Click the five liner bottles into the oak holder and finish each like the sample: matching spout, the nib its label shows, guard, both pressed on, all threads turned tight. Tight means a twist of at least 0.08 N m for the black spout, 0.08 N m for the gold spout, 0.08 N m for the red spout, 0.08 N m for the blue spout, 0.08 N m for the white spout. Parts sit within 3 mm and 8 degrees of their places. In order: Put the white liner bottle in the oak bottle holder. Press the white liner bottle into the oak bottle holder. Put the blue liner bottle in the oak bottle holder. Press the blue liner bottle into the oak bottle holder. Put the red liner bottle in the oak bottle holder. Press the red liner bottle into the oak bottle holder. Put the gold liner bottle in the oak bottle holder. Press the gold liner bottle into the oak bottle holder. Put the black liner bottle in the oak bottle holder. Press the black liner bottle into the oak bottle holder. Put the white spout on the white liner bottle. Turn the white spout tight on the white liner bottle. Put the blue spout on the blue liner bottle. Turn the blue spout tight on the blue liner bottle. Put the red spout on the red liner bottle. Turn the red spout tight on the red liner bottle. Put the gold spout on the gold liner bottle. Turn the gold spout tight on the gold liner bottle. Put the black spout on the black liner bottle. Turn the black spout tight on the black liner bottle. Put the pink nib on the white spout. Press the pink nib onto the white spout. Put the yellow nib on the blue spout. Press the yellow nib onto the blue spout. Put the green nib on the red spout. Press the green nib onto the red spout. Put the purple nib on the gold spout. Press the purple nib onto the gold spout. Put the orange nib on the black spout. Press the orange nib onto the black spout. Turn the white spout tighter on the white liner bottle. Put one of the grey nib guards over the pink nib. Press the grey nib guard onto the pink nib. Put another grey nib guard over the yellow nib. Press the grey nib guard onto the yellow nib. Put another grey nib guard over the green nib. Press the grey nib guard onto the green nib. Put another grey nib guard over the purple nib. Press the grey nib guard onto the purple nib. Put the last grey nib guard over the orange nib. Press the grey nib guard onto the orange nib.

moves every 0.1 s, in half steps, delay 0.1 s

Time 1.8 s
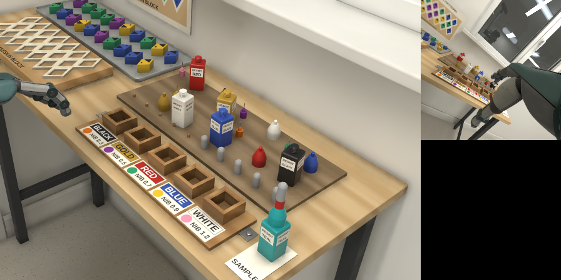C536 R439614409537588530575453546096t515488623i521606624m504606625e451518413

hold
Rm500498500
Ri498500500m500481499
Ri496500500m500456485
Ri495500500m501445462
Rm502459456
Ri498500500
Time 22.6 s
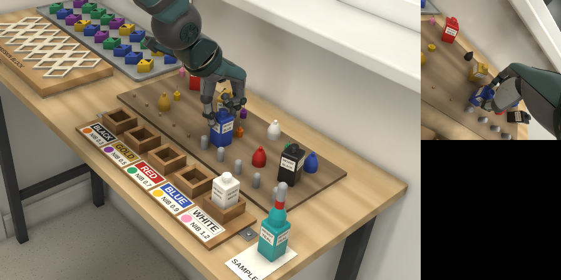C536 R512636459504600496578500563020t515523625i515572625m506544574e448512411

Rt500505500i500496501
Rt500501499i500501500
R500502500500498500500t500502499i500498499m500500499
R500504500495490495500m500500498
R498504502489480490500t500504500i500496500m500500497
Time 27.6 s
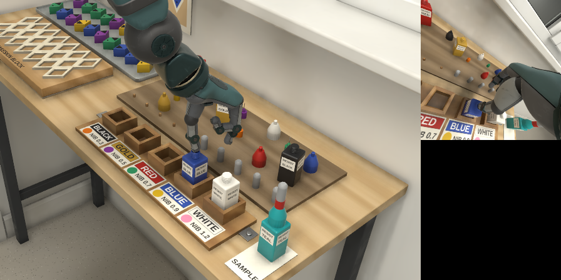C536 R507630429497600499590503543028t514517624i515576626m506544574e448498397

Rt501502500
hold
Rt501503501
R497536495
R497516495t502503502
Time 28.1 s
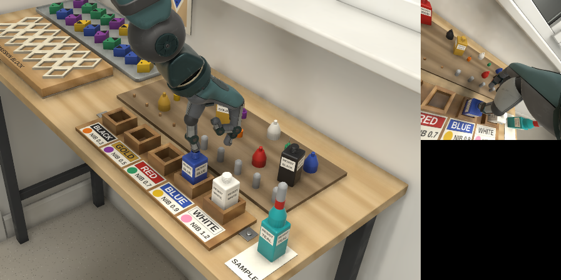C536 R507630429495600498590505542027t514517623i515576626m506544574e448499397

R496492499501498492500
R497480510502494490500t502502501
R496476524499488492500t501500500
R495484546495480491500t499499500
R494494568494472489500
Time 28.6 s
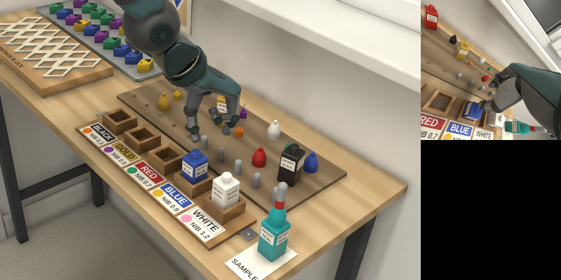C536 R506626434501600497586501550025t516520625i515576626m506544574e445496399

R490500590492464487500
R488500605490460486500
R487500611490458484500
R485502613488458484500
R484500615491458482500
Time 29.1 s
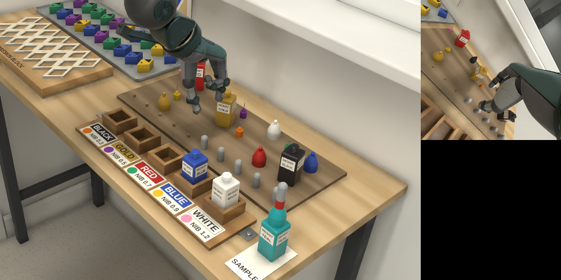C536 R504626461516598490563498578025t515519625i515576626m506544574e441501411

R485500613491460482500
R485500613491460482500
R485500613493462481500
R483502613493462481500
R483502609493464481500
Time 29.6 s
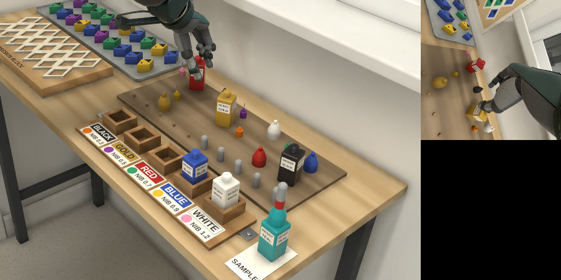C536 R502626491536593491530498595025t515519625i515576626m506544574e436511423

R485502599495468483500
R487502583496474485500
R491508559498482490500
R494514538499488494500
R495510517501494496500
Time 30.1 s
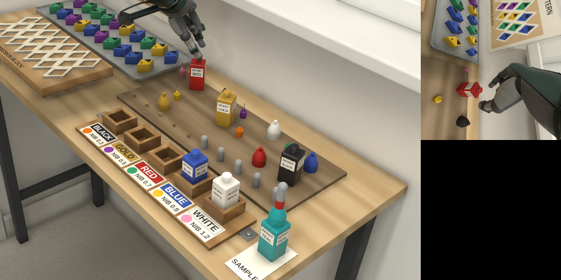C536 R500627510548587495509500600025t515519625i515576626m506544574e434522431

R497504506500498498500
hold
R500500500
R500502500
R498518500
R498534498
